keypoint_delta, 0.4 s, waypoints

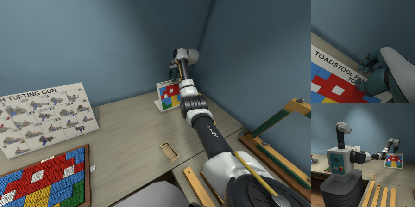R 141 394 685, 0 100 0, -45 0 89, 22, tips 15 29 124, 24 65 125, 6 66 125, -10 40 66, -22 39 59. Base. Head -26 38. Camera 600, 3 69 72, 100 -5 0

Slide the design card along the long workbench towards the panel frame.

R500512500503499496499499504t500499500i500500500m500500500r500500500l500500500 B500500500 E501499
